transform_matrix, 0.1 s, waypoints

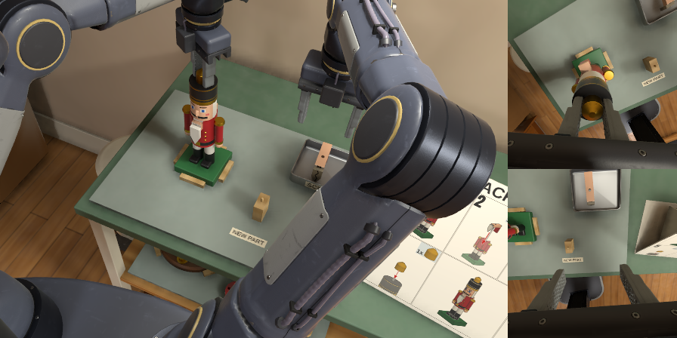R 474 -268 314, 0 0 -100, -14 -99 0, 72. L 560 -28 283, 0 0 -100, -68 -74 0, 26. Base. Camera -113 -226 898, 61 7 -79, 21 -97 8
right matrix: 0.990 -0.141 0.000 0.474 -0.141 -0.990 0.001 -0.268 0.000 -0.001 -1.000 0.314; gripper: 0.072
left matrix: 0.737 -0.676 -0.002 0.560 -0.676 -0.737 -0.001 -0.028 -0.001 0.002 -1.000 0.283; gripper: 0.026
base: 0.000 0.000 0.000

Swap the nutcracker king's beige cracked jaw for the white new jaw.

right matrix: 0.990 -0.142 -0.003 0.474 -0.142 -0.990 -0.004 -0.268 -0.003 0.005 -1.000 0.314
left matrix: 0.111 -0.994 -0.004 0.560 -0.994 -0.111 0.001 -0.027 -0.001 0.004 -1.000 0.284; gripper: 0.000
base: 0.000 -0.001 0.001
